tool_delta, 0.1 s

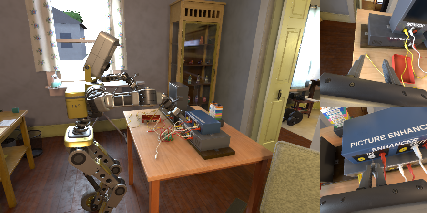R 167 473 1193, 68 70 21, 29 0 -96, 10. L -145 410 1677, 76 64 6, 8 0 -100, 47. Base. Camera 1409, 1 31 95, 100 -2 0

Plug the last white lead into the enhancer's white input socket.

R503500505501498498490
